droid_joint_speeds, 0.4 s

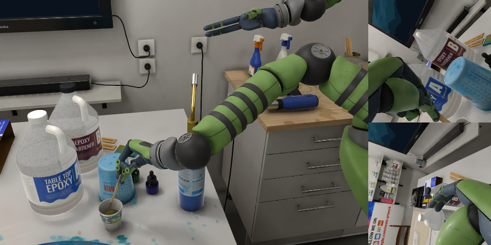R joints -24 -3 5 130 52 -28 49, 587 -55 504, 69 73 1, 66 -62 -43, 118, tips 15 -28 141, 23 110 144, 6 110 144. L joints -43 79 -84 93 -44 -63 50, 831 185 163, 56 5 -83, -62 69 -38, 0, tips 17 -42 145, 15 -54 144, 7 -33 71. Torso joints 533. Camera 609 837 722, 8 -86 -50, -100 -10 0

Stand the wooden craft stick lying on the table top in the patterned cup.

[0.00, 0.00, 0.00, 0.00, 0.01, 0.00, -0.01, 0.00, 0.000, 0.000, 0.000, 0.000, 0.000, 0.000, 0.000, 0.000, 0.000, 0.09, 0.12, 0.09, -0.05, 0.14, 0.03, -0.08, 1.00, 0.000, 0.000, 0.000, 0.000, 0.000, 0.000, 0.000, 0.000, 0.000, -0.002]
